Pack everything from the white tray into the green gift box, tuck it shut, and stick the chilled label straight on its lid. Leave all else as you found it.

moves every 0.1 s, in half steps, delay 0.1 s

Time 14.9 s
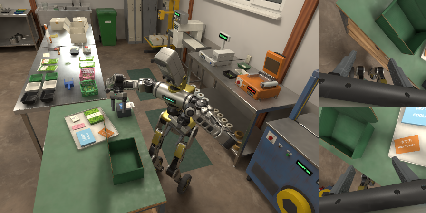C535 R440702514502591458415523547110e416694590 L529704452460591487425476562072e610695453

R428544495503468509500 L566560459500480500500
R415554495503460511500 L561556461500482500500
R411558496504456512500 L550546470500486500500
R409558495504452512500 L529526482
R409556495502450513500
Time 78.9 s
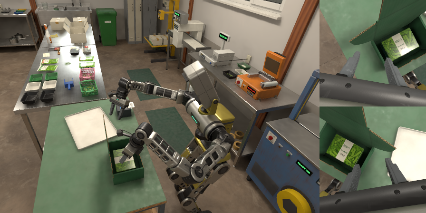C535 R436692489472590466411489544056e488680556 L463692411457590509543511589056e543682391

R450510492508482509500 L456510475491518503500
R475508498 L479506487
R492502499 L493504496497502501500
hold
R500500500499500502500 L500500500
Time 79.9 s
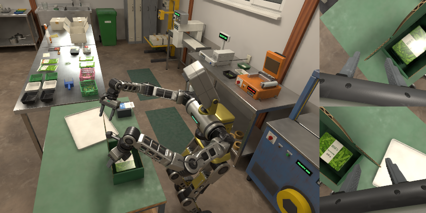C535 R427696487471590467407482533056e487680551 L454696406457590508553518583056e540682395

R490536486500502500480 L485534506500500500480
R512522496 L509522509
R535510508500500500477 L534510513500500500476
R551504513 L546506520
R553508511500500500494 L549508523500500500495
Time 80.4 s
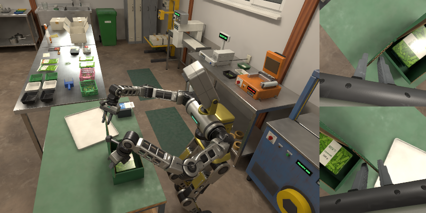C535 R430702486470590467408482534019e487685556 L456702409457590508553518583018e543687391

R549510504 L542510527
R542510499 L534510526
R527506496499500497500 L520506517
hold
hold
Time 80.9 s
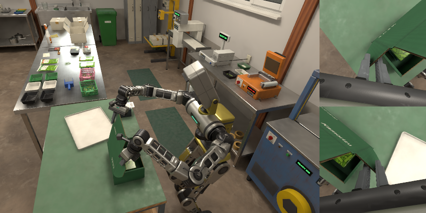C535 R440704487471590467408482534013e488687562 L464704414457590508553518583014e547690387

R500500500500500500493 L499500502503500499493
R500500500500500500493 L499500502502500501493
L500502494500498500500
hold
hold
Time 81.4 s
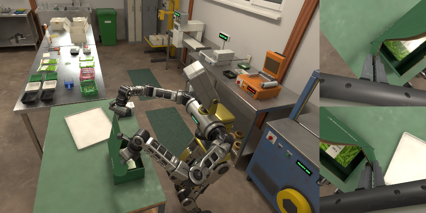C535 R440704487471590467407483533005e488687561 L464704415456590509554518583005e547690387

hold
hold
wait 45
R499502504500508500500 L501502496501492498500
R501502503498514499500 L503502499503486499500
R504502501496524499500 L505504504504478501500
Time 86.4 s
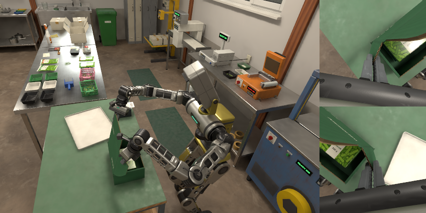C535 R441704487470590467409483537005e488687562 L464704415456590508550517585005e547690387

R507502498494530498500 L506504506506470502500
R509502497492536497500 L508504509508464503500
R511502493492538497500 L507504511508464501500
R509502492492538497500 L504504512508464501500
R509502491492536497500 L504504514508464501500
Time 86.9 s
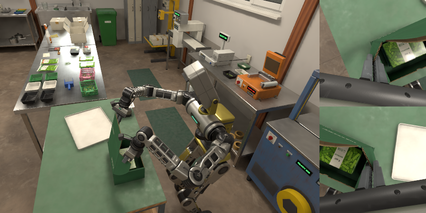C535 R443705485463588472424488564005e488688561 L466705418453588500522512597004e547691387

R510502489492536497500 L503504516508464503500
R510502489492536497500 L501504517508464503500
R509502486492536497500 L501504517508464503495
R509502486492538499500 L501504517508464503500
R508502488492538499500 L499504516509464505500
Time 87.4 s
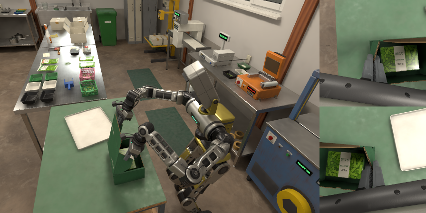C535 R446705482456587479449495586004e487687557 L466705422452587490489505599002e544691390

R511502487489536501500 L501504517508466507500
R512506489488532504500 L503506518508468509500
R514508490487530508500 L506510519506470513500
R519514494487524515495 L511516518502476520500e503524499
R523520499487518521500 L517522518498484525500e511536491
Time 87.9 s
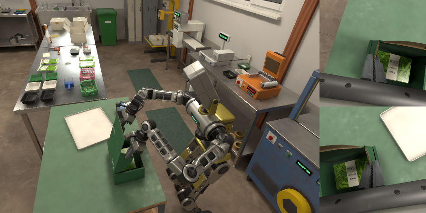C535 R450707480445582484475503597002e487689555 L468707426447582479460497592002e543694391

R526526504487510527500 L522528516494492530500e520536484
R527530507488504530500 L525532515490498530500e530534474
R527534507489500532500 L526536511489502532500e533538475
R525536506491500533500 L524538510489502532500
R522536505492500531500 L520538509490502530500
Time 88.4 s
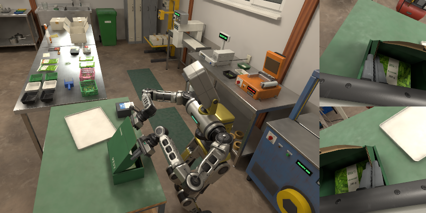C535 R456715482423560478478508597002e488698563 L474715429425560471458492591002e550704386

R520534504493498527500 L518536508491500527500
R514528503496498520500 L513530506491500520500e515516492
R510520501498500512500 L509522505494502513500e508496494
R504510499501500504500
hold
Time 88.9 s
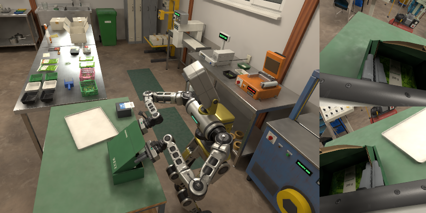C535 R459721483413543475477510597002e490704566 L477721430416543468460490591002e555708383

hold
R501502498501498498520
L501506504
hold
R500502500503500499500
R500500500
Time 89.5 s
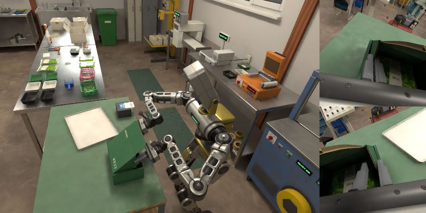C535 R460721482414544474476510597022e490704566 L477721430416543467460490591002e555708383

R509494503
R521488507498500499510
R530478512483494494500 L499504502
R527472520466488487500
R515472524454484480500
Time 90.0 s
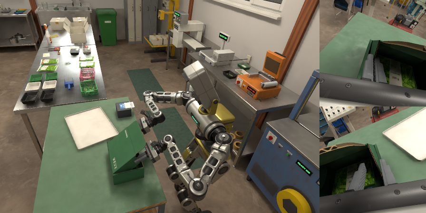C535 R464718484416544468473518595032e492704573 L477721430416543468460491591002e555708383

R504474520449482475500e550496603
R496476518448482472500e557486601
R494478517449480470500e563484590
R496478518452480467500e563486578
R496478518455478464500
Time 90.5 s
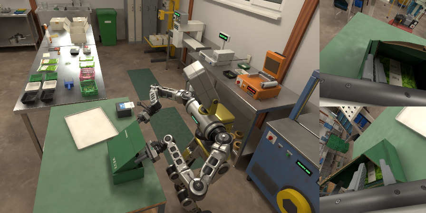C535 R465711490435541436471564571032e507701598 L477721430416543468460491591002e555708383

R497478516459478463500
R497478516462478462500
R499480515465480465500
R497482514471484467500
R498484512475484467500e509512505
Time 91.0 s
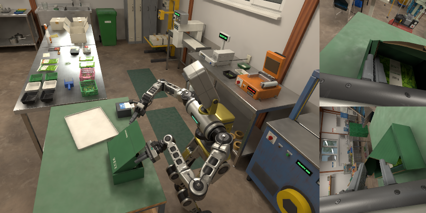C535 R464706494461532413487591539032e516697607 L477721430416543468460491591002e555708383

R499482515477480463500e504530499
R501480515474474458500
R502474507473472455500
R504474495475470454500
R508480482480470451500
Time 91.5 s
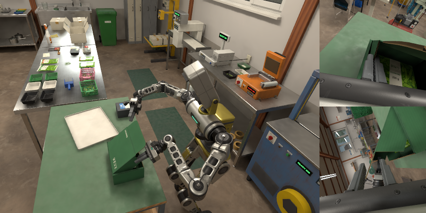C535 R464700497491520402517597518032e514705603 L477721430416543468460491591002e555708383

R512490470483468450500
R515496461485466449500
R518496458489466450500
R519496456494472462500
R518498453496482475500
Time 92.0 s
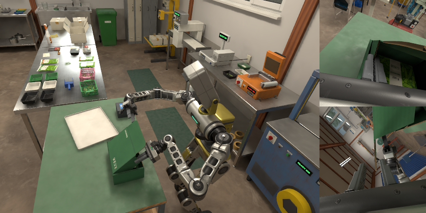C535 R468697489526503403554582517032e503713589 L477721430416543468460491591002e555708383

R514500463498490487500
R509500473
R503500486
R502500494499502502468
R500500500
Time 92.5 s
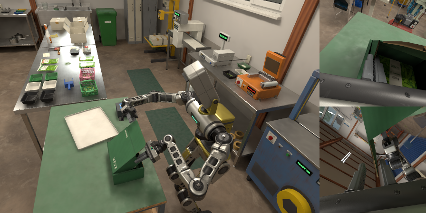C535 R470697481532500405560578520032e501714585 L477721430416543468460491591002e555708383

R499500502500500500500
hold
hold
hold
hold
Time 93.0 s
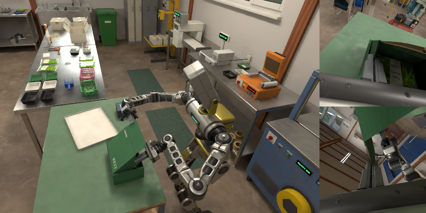C535 R471698481533501405560577521002e501714585 L477720430416544467460491591002e554708384

hold
hold
R497494501
hold
R497494501
hold
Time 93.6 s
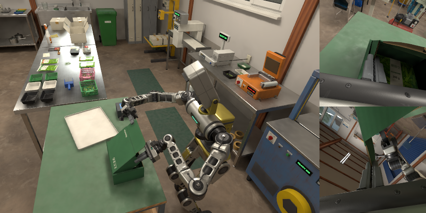C535 R470697481533501405560577522002e500714584 L477720430416544468460491591002e554708384

hold
L500506500501500498520
hold
hold
L500500500
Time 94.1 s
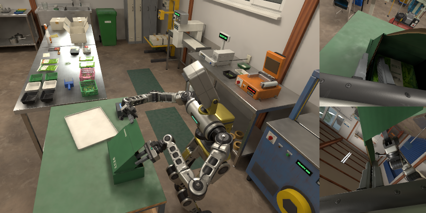C535 R470696481532500405559578520002e501714585 L477721430416544468460491591022e554708384

hold
R504504499498500506500 L509496503
R506508500496500513500 L519488506
R510514501491500527500 L528472497
R512522502487500540500 L535456484
R512526502484500547500 L528444467496506494500
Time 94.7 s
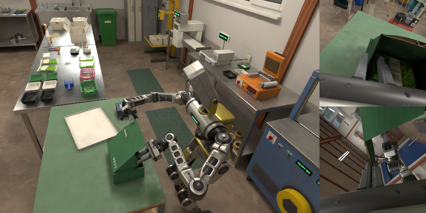C535 R472699482532500405548586516002e502716586 L482717430416544468460491591022e556705382

R510528501483500551500 L515444454490512486500
R508530501482500555500 L504446461482522477500
R506530500482500555500 L500452481477532469500
R504532499482500553500 L497466509473536466500
R501532498482500553500 L494482536475538467500
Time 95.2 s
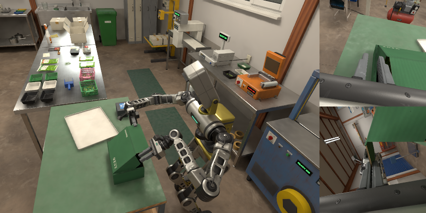C535 R474706483532500405504600501002e506723586 L485703422421556476478511597022e562693376

R498532499482500555500 L492496550475542468500
R496530499482500553500 L491502552475546468540
R494530498484500554500 L489506551477548469540
R491528497484500554500 L487506551478550472540
R489528494484500554500 L486510548481552475540
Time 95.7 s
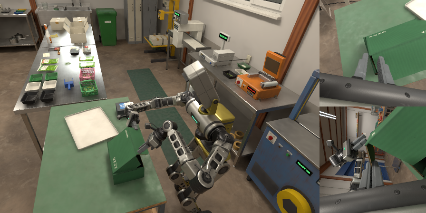C535 R474713483532500405457589485002e508730582 L483703436434574492525532591022e552687383

R489526494484500554500 L482514547483552475540
R487524494486500550500 L480518546484554478540
R487522496486500548500 L479520546486556479533
R489518496489500539500 L477522545487556481500
R491512497493500527500 L474526546489556482500
